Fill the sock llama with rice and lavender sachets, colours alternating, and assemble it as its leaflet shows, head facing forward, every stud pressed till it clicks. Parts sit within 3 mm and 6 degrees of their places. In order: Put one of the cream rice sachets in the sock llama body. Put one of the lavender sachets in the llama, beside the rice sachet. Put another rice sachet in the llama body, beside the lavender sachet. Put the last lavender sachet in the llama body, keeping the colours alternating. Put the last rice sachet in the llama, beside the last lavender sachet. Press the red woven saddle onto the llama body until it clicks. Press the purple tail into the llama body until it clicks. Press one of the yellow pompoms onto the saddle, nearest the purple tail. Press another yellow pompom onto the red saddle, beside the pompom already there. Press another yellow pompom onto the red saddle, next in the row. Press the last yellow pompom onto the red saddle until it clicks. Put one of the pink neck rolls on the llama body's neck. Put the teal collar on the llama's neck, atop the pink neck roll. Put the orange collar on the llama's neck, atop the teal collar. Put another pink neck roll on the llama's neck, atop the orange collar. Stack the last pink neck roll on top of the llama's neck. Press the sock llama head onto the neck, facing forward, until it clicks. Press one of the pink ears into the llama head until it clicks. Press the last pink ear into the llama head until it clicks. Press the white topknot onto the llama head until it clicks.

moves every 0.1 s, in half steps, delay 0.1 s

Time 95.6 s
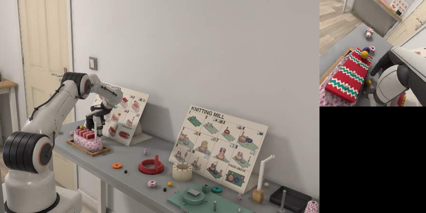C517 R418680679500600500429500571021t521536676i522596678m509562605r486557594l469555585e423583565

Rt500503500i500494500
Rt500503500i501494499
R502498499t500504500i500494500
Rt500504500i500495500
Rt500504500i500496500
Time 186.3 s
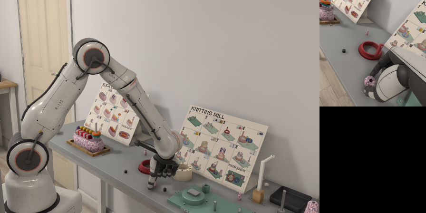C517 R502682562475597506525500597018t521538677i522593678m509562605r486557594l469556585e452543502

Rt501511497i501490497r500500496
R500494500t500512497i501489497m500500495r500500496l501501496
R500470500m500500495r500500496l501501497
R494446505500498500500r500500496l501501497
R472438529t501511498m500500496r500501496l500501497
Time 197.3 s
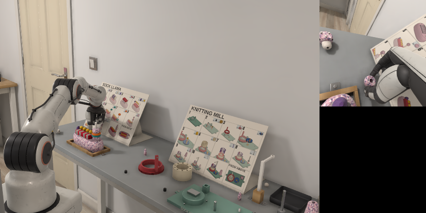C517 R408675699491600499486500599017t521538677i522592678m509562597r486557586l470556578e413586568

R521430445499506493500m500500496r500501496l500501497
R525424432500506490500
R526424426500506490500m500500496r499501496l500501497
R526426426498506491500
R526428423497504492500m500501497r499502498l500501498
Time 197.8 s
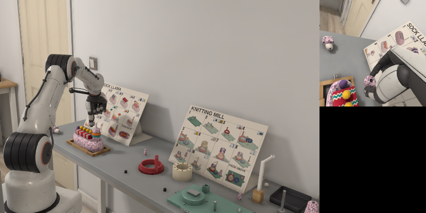C517 R415656682499600501493499600017t521538677i522592678m509562591r486558581l469558573e412558552

R528430422496498498500
R531430417495494504500m500502498r500502499l500501499
R532434414493492508500
R530440415495490509500
R530456415495490509500
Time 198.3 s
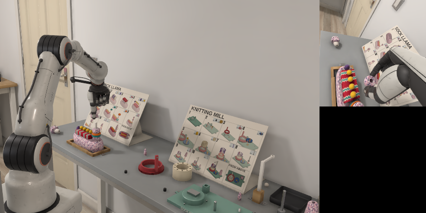C517 R423638660496600500489499599018t521538677i522592678m509564589r486560580l469559572e414542532

R528476416495490509500
R520506441496492508500
R510532474
R502532493
R500512497496500501500
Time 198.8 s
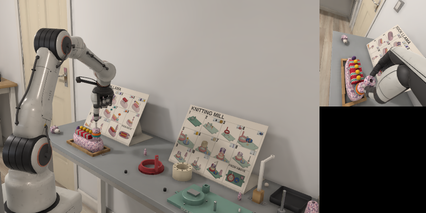C517 R427640648491600498483500599018t521538677i522592678m509564589r486560580l469559572e416538526

hold
hold
R499506498
R499514498500500497500
R499520498
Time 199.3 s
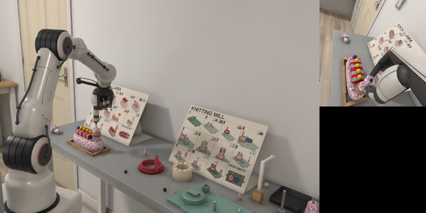C517 R427642648492600497484502599018t521538677i522592678m509564589r486560580l469559572e416539526

R500522497502500499500
R500526497
R500526497
R500520497
R500514497
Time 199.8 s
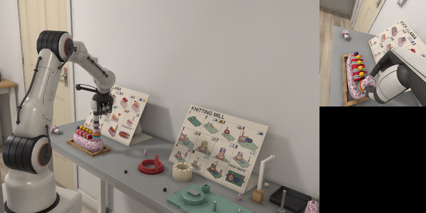C517 R426649648493600497484501599018t521538677i522592678m509564589r486560580l469559572e417540529

R500506497
hold
hold
Rt500506499i500495499
Rt500499500i500499500
Ri500501500
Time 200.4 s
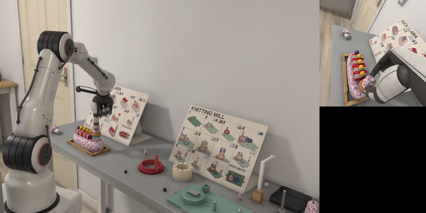C517 R426650648493600498484501599019t521538677i522593678m509564589r486560580l469559572e417540529

Rt500498500i500501500
Rt500498500i500502500
Rt500497500i500503500
Rt500495500i500507500m500499506r500500504l501498504
Rt500497500m500499508r500498505l500498504
Rm500499508r500496506l501497508
Rm499500509r500498508l500499505
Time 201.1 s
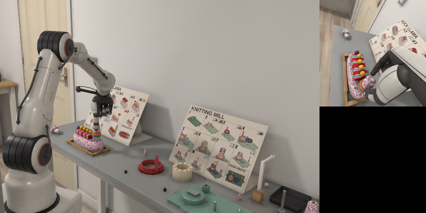C517 R426650648493600498484501599028t521532677i522600678m509563594r486560583l469558575e417540529

Rm499499508l501500505
Rm500500503r500501505l501500502
Rm500500503r500500503l501500502
Rr500500503l500500502
Rl500500502
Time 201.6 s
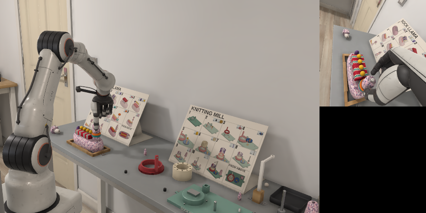C517 R426650648493600498484501599029t521532677i522602678m509562604r486557593l470556583e417540529

R499486498501504504500t500495500i499504500l500499502
R494466499501510507500t500489500i499510500m500500501
R471468502500516510500l501499501
R432498508500520513500
R408522519499520511500
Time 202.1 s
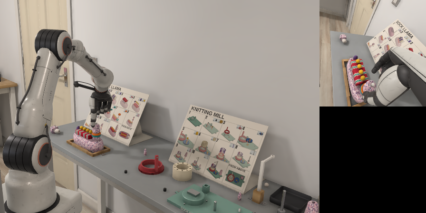C517 R419646649484599499495500600044t521522677i521611678m509562605r486557594l470555585e414539527

R405528531500518510500
R412526544502514509500
R422522556502510506500
R426520568502508506500
R427520573503508508500
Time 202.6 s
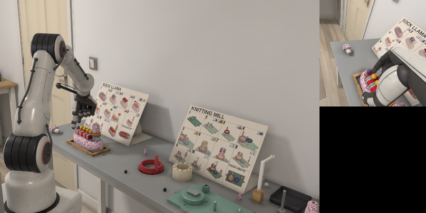C517 R395654663477597500507501600044t521521677i521612678m509562605r486557594l470555585e407545538

R430520573505506506500
R431518574504506505500
R431518574504508505500
R430518576505508506500
R430518576505506506500
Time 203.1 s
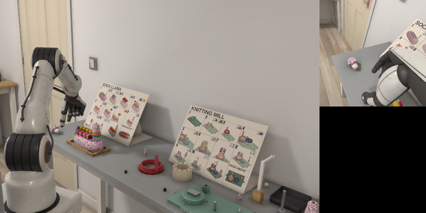C517 R375659684472596502513501599044t521521677i521612678m509562605r486557594l470555585e400560554

R433518576505506506500
R435518572505506506500
R441518564505506503500
R449516558505506503500
R462524543504506505500
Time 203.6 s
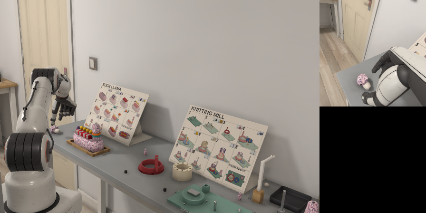C517 R357665704468595505518501598044t521521677i521612678m509562605r486557594l470555585e392584567

R480530523504506505500
R495518509
hold
R502496499
hold
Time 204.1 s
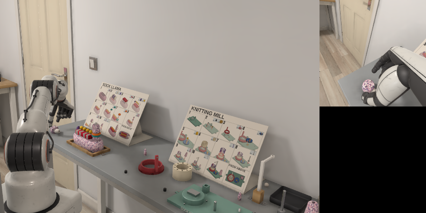C517 R354669707466594507520500598044t521521677i521612678m509562605r486557594l470555585e391591569

R502500496t500505500i500496500
R503508495t500507500i500494500
R503520495t500507500i500494500
R502532496t500505500i500493500
R500536497t500504500i500493500
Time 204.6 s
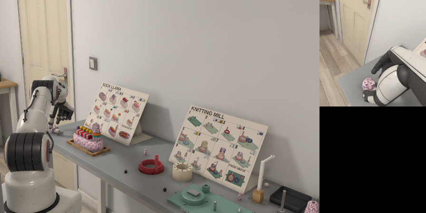C517 R355674707466594507520500598034t521528677i521605679m509562605r486557594l470555585e391592569

R500530497t500504500i500493500
R500518497t500504500i500493499
R502506496t500504500i500493499
R502502496t500504500i500493500
Rt501504500
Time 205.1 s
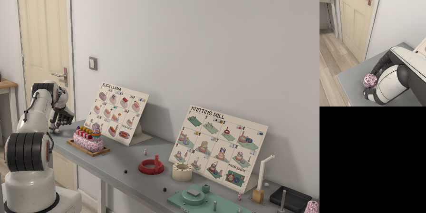C517 R355679707466594507520500598024t521534677i521596678m509562605r486557594l470555585e390594570

Rt501502499i500499499
Rt501507499i501494498m500500498r500500497l500501498
Rt501511498i502490497m500499495r500500496l501500496
Rt501512497i502489497r500500496l501501496
Rt501513497i501488497m500500495r500500496l501501496
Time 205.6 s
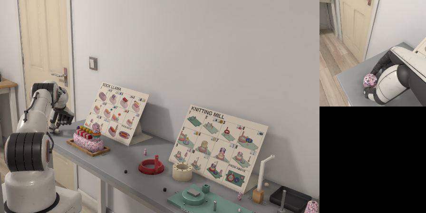C517 R355679707466594507520500598021t521535676i522595678m509561601r486557590l470556581e390594570

Rm500500495r500500496l501501496
Rt501512498r500500496
Rm500500496r500501496l500501497
R500494497m500500496r499501496l500501497
hold
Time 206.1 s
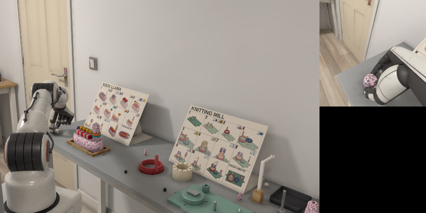C517 R355679707466594507520500598021t521535676i522594678m509561594r486558584l470558576e390594570

Rm500501496r499501496l500501497
hold
hold
R503472498m500502498r500502498l500501499
R506446495
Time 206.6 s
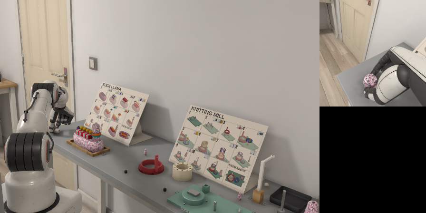C517 R355678707466594507520500598022t521535676i521594678m509563590r486559580l469559573e390593570

R525428480
R547434463
R566440451499500498500
R575450443499498498500
R578458441
